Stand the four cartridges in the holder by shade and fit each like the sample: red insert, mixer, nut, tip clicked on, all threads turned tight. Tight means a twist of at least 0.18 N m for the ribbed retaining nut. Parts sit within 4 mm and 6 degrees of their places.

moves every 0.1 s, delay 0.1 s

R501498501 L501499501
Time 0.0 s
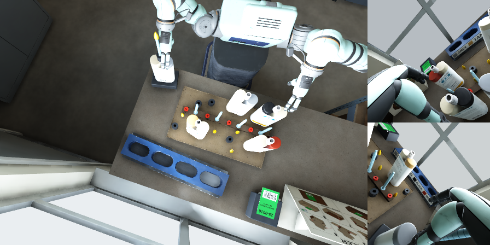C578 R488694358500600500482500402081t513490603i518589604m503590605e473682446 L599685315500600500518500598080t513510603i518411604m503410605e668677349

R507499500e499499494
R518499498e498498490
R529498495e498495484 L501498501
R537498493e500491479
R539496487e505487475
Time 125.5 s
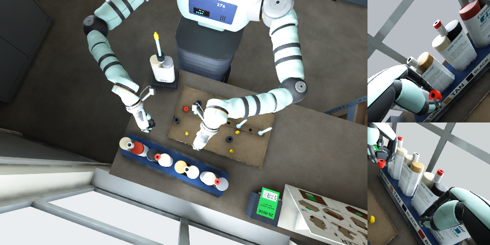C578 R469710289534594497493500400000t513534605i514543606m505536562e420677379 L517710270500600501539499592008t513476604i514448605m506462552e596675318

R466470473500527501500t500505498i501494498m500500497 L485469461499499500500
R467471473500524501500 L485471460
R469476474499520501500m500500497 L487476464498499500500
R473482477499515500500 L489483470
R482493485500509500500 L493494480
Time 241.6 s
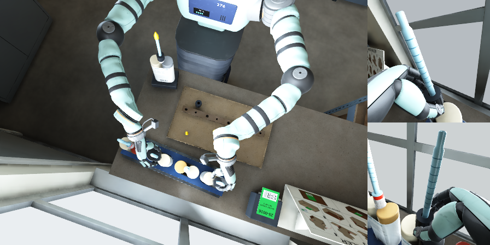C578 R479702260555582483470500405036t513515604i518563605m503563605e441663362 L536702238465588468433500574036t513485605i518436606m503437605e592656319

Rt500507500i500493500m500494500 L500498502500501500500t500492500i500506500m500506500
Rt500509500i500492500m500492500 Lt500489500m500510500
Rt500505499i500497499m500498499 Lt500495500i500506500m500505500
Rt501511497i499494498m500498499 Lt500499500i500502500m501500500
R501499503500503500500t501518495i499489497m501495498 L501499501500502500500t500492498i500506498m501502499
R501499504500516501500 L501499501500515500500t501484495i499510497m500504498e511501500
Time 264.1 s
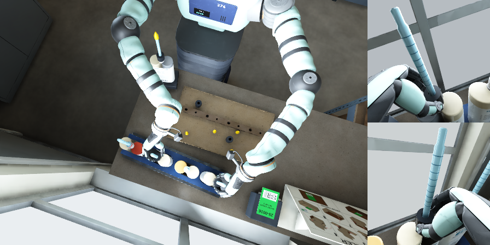C578 R479703260518582445405500468024t512521604i517558605m503558605e459651357 L536703237454588510522500598024t514480605i518444605m504444605e601664319

R500498503500501500500t503514497i500490497m501496499 L499498503t500481495m500506498
Rt502512497i500491497 Lt499486497i500509498m500505499
hold
Rt502512497
Lt499485496
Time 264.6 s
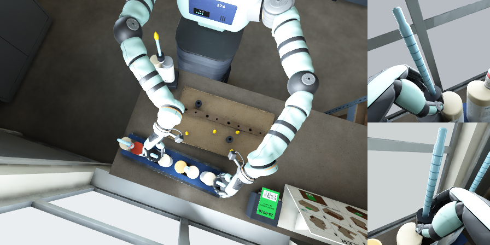C578 R479703261518582445405500469025t512521604i518558605m503558605e460651357 L536703237454588511523500597024t514481605i518444605m503444605e601664319

L500497504
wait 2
Rt502511498i500492498 Lt499487497i499508498m500505498
R499498502t501505499i500496499m500498499 Lt500494499i500504499m500502499
Rt500499500i500501500m500501500 Lt500501500i500499500m500499500
R500498502500497500500 L501497502500497500500
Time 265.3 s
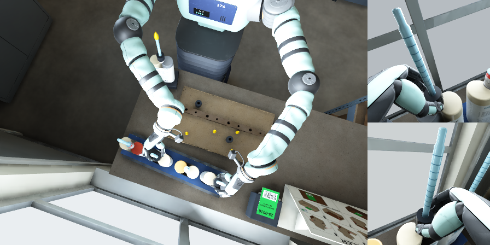C578 R479703261518582445405500469025t512521604i518558605m504558605e460651357 L536703238455588511523500597025t513481605i518443606m503444606e602664319

R499498502500484500500t500499500i500502500m500502500e484500504 L500497503500484500500t500501500i500498500m500498500
R497498501500471500500t500498500i500502500m500502500 L500498505500470500500t500502500i500498500m500498500
R496499501500462499500t500496500i500503500m500503500 L499498507500462500500t500504500i500497500m500496500e490467503
R496500500501458499500m500503500 L498498506500459500500i500495500m500494500e477471502
R496499499500458500500i500501500m500502500 L498498504499459500500t500501500m500496500
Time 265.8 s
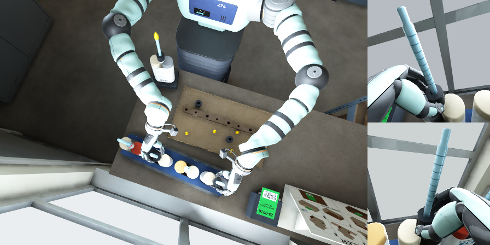C578 R480703261540582460429501430033t512517604i518562605m503562605e445654362 L537703238454588490477499597033t513485605i518439606m503439606e600650321

R497497498499460499500 L498498503499460500500i499498500
R498497498499472499500t501499500 L499497503500471500500
R499498501499487499500 L499497503500487499500t499499500
L501498502
L501498502500499500500
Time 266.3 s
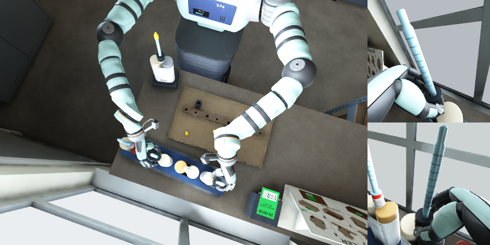C578 R479703260555582483471500404036t512515604i518563605m503564605e441664362 L536703238465588468434500575036t513485605i518436606m503436606e589647321

hold
Rm500499500 Lt500498500i500502500m500502500
Rt500506500i500494500m500494500 Lt500494500i500506500m500506500
R500499501500501500500t500511500i500490500m500489500 L500499502500501500500i500506500
Rt500505499i500497499m500499499 Lt500494500i500507500m500506500
